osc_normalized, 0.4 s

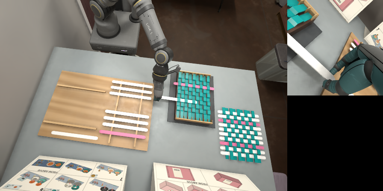R 485 332 38, 0 0 -100, 100 -6 0, 5, tips 13 27 104, 13 52 105, 6 36 61. Base. Camera 717 257 690, -33 1 -94, -10 99 5

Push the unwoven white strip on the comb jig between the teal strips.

[0.007, 0.254, 0.001, 0.000, 0.000, 0.000, 0.91, 0.000, 0.000, 0.000, 0.000, 0.000, 0.000, 0.000, 0.000, 0.000, 0.000, 0.000, 0.000]
